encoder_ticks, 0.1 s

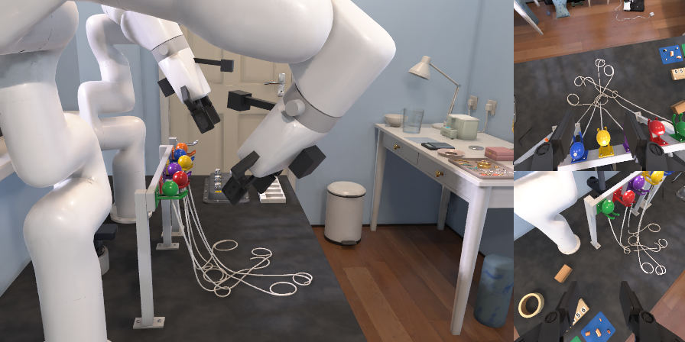R joints -7 -10 -14 111 14 113 -153, 343 -373 338, -44 44 -79, 71 70 0, 56. L joints 65 -22 3 123 -24 65 63, 290 -38 374, 46 -11 -88, -23 -97 0, 67. Camera 264 -987 547, 14 95 -29, 99 -14 2
1970,1938,1889,3307,2208,3336,307,56,2793,1793,2079,3442,1776,2788,2759,67

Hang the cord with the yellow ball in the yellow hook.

1970,1938,1889,3307,2208,3336,306,56,2781,1812,2064,3415,1777,2783,2733,89
